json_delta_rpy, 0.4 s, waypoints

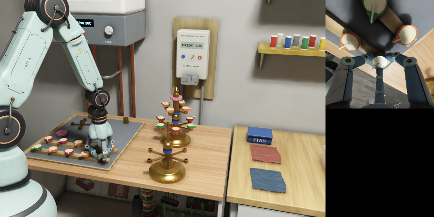R 288 -161 36, 0 0 -100, 16 -99 0, 33, tips 0 -25 146, 21 12 147, -21 12 147. Base. Camera -695 -660 676, 90 23 -38, 25 -97 0

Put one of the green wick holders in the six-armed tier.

{"arm": {"grip": 0.10, "thumb": {"thumb_x": 0.0, "thumb_y": 13.6, "thumb_z": -5.7}, "index": {"index_x": -16.7, "index_y": -9.7, "index_z": -9.0}, "middle": {"middle_x": 16.9, "middle_y": -9.5, "middle_z": -9.0}}, "base": {"forward": -0.1, "left": 0.0, "turn_left": 0.0}}
